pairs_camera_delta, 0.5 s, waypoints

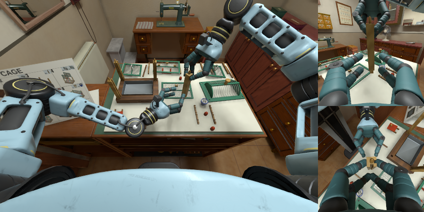R 129 -120 422, -44 74 51, -62 -66 42, 12, tips 19 -14 130, 19 15 130, -19 3 130, -19 -6 130. L 78 -45 454, 75 -56 36, 67 63 -40, 34, tips 19 25 131, 19 -25 131, -19 -25 131, -19 25 131. Base. Head 0 57. Camera 538, 0 -54 -84

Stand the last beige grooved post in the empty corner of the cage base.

R: position x=-1 y=+1 z=-2 rotation rx=-0.5 ry=-0.6 rz=-0.3 grip=-12 thumb thumb_x=+0 thumb_y=+12 thumb_z=-5 index index_x=+0 index_y=-24 index_z=-12 middle middle_x=+0 middle_y=-20 middle_z=-13 ring ring_x=+0 ring_y=+20 ring_z=-12 | L: position x=+0 y=+0 z=+0 rotation rx=-0.1 ry=+0.3 rz=+0.1 grip=+1 index index_x=+0 index_y=-1 index_z=+0 middle middle_x=+0 middle_y=+0 middle_z=+0 ring ring_x=+0 ring_y=+0 ring_z=+0 | base forward=+0 left=+0 turn_left=+0.0 | head pan=+0.1 tilt=+0.0
